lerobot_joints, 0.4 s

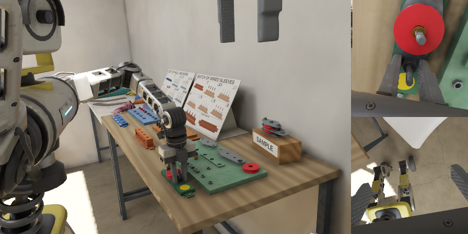R joints -22 147 49 78 -41 107 -148, 398 -243 1310, 0 0 -100, 0 -100 0, 110. L joints 96 52 -120 118 -99 66 -10, 369 215 870, 0 1 -100, 97 22 0, 24. Torso joints 433. Base. Camera 244 -584 1308, 15 95 -27, 98 -18 -9
{"right_j1.pos": -22.4, "right_j2.pos": 146.6, "right_j3.pos": 49.0, "right_j4.pos": 77.8, "right_j5.pos": -40.5, "right_j6.pos": 107.0, "right_j7.pos": -148.4, "right_grip.pos": 100, "left_j1.pos": 96.4, "left_j2.pos": 51.8, "left_j3.pos": -120.2, "left_j4.pos": 117.9, "left_j5.pos": -99.0, "left_j6.pos": 66.5, "left_j7.pos": -10.0, "left_grip.pos": 21, "t1.pos": 433.1, "forward.pos": 0.0, "left.pos": 0.0, "turn_left.pos": 0.0}

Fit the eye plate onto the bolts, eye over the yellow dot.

{"right_j1.pos": -22.4, "right_j2.pos": 146.6, "right_j3.pos": 49.0, "right_j4.pos": 77.8, "right_j5.pos": -40.5, "right_j6.pos": 107.0, "right_j7.pos": -148.4, "right_grip.pos": 100, "left_j1.pos": 97.8, "left_j2.pos": 52.6, "left_j3.pos": -119.3, "left_j4.pos": 118.8, "left_j5.pos": -97.3, "left_j6.pos": 67.9, "left_j7.pos": -10.5, "left_grip.pos": 21, "t1.pos": 433.1, "forward.pos": 0.0, "left.pos": 0.0, "turn_left.pos": 0.0}
